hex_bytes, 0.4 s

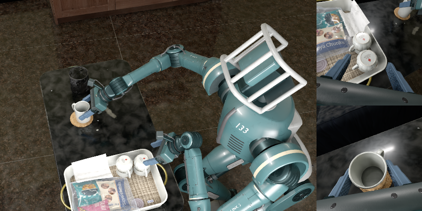R -258 1426 1236, -76 64 -12, -15 1 99, 72. L 39 1362 973, -66 72 21, 31 1 95, 80. Camera 1483, 4 74 67, 100 -5 0

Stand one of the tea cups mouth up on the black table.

82B80276D8008008002A574E809A48800800800454
